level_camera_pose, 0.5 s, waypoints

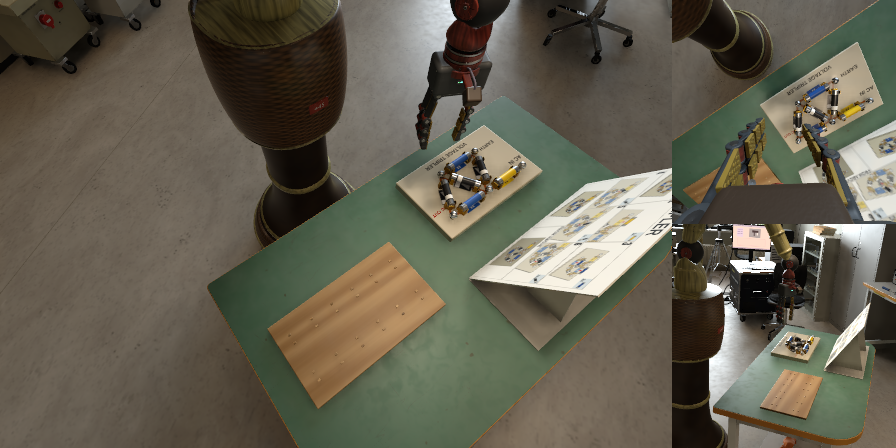R 194 573 522, 1 100 -1, 99 -1 11, 60. Base. Camera 1629, -4 88 48, 100 4 0
R549643380501600499599499511060 B500500500

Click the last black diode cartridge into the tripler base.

R546641383500600499599500511060
